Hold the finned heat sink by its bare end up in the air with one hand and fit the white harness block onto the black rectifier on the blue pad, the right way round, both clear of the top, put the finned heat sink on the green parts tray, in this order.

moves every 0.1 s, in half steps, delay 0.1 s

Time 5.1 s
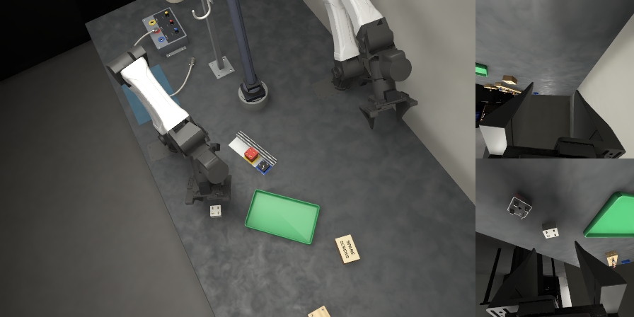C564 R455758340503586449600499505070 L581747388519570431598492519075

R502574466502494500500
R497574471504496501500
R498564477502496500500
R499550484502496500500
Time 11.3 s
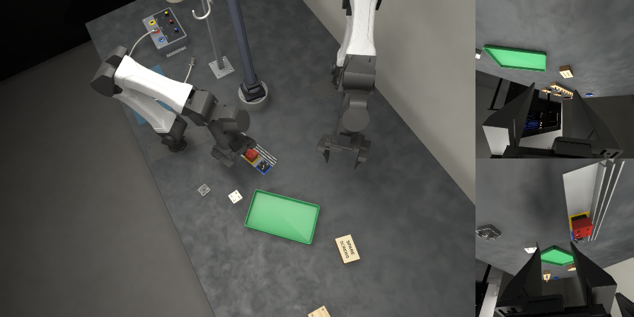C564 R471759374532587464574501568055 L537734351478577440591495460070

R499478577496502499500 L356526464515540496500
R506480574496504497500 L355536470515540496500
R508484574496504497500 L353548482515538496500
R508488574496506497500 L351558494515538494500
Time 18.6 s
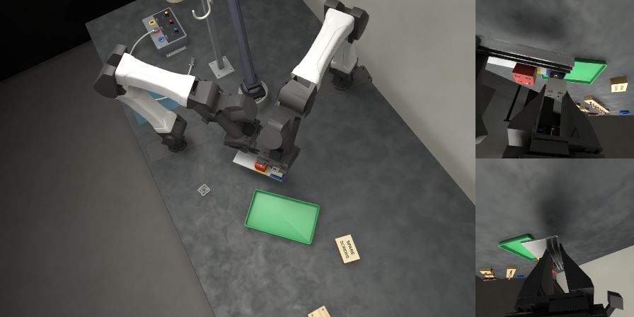C564 R480750376545587478544501590019 L500741356471584454589506454031

L498496502500500502500
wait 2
L498502500500498500500
L496510501504496501500
L496516501
L496520501506496499500
L498526502
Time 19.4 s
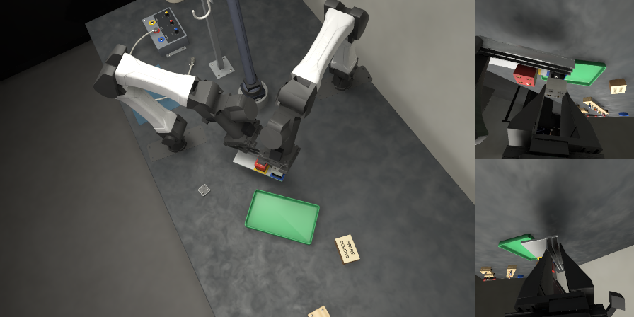C564 R480750376545587478544501590019 L500741356471584454589506455031

R529474486 L498534502507498495500
R531474485494498485500 L498538502509500495500
R531472483 L500540502509500495500
R533470483493500483500
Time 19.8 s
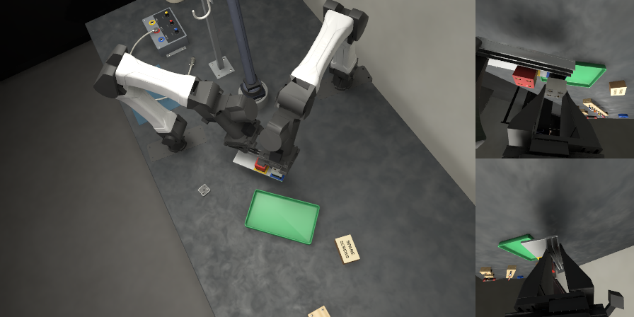C564 R480751376544587478544501590019 L500743357472585455589506455031

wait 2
R533470485493500483500 L502510500502498498500
R529472486 L502494500498498500517
R529472486494500485500 L502490500498498502500
hold
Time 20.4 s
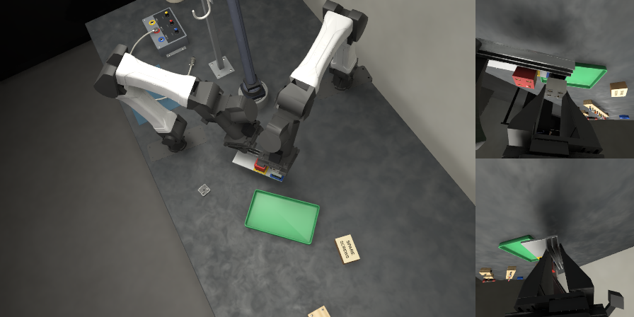C564 R479751376544587478543501590019 L500743356472585456589507455047

hold
L501490504498500502500
R529472486492498485500 L498480514501502504500
R531472485493494483500 L494468523506504511500
R532468481491490480500 L498452524513504522500
R531466475488486476500 L501434518517500535506
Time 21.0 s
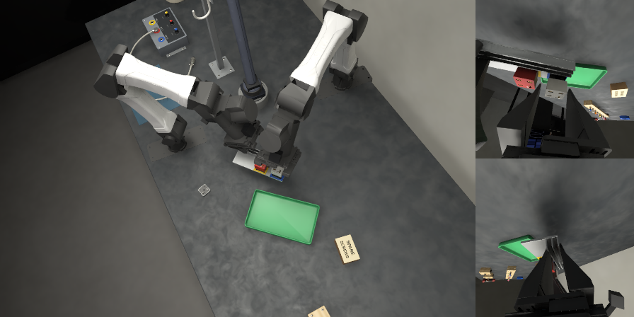C564 R480751376544587479543501590019 L500743357471585457589508455048

R526460464484480471500 L504418503519494548500
R522458455479476466500 L500408488517490558514
R511460445476472464500 L495406479516488563500
R503462442474468463500 L490408476516490563507
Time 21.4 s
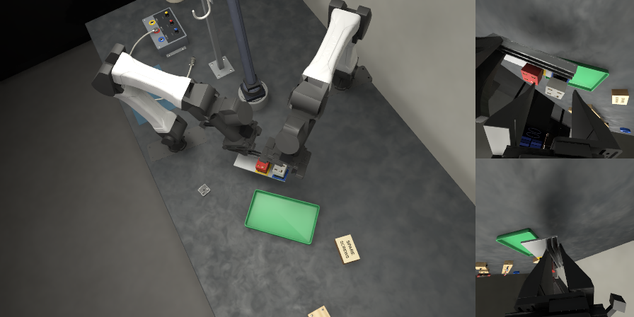C564 R479748371552582478537501593019 L503735355456581462587529461068

R501462433474466461500 L484410473514490565500
R500460429472466459500 L479408466511490567500
R500458427470466459500 L474412461507492568500
R500458429468468458500 L472418461505494568500
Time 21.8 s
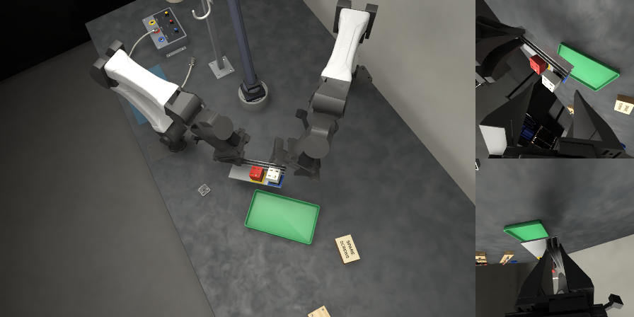C564 R475747363561576477532503595019 L504728352440571463580551469075

R501458435468470462500 L474426461503498569500
R502458439469472465500 L477438466503500569500
R505460446471476469500 L486462475507504568500
R508462453474478471500 L494480485510506564500
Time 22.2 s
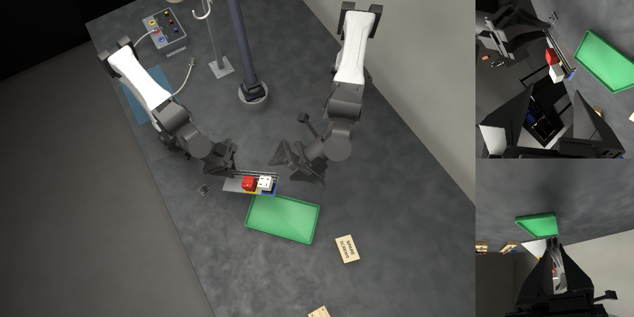C564 R470746353571566476527507596019 L502719345422550462561574473075

R512464463 L499494492511506557500
R515468472479484478500 L503506496512506551500
R518474479483486483500 L504514499512506540500
L506516501511506530500
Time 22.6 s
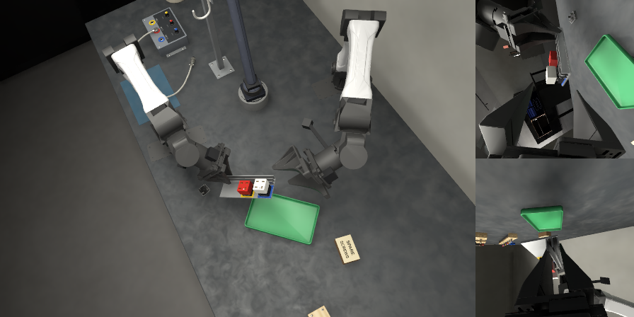C564 R469744350575561475524510597019 L503721344414535464545587478075

L504512499
hold
hold
hold
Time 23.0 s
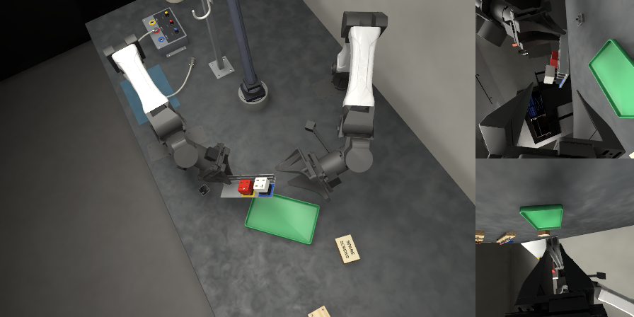C564 R469744350576560476522510597019 L504722344410528466537591480075

L500512502
hold
hold
L482528487503498505500
L460538473501494506500
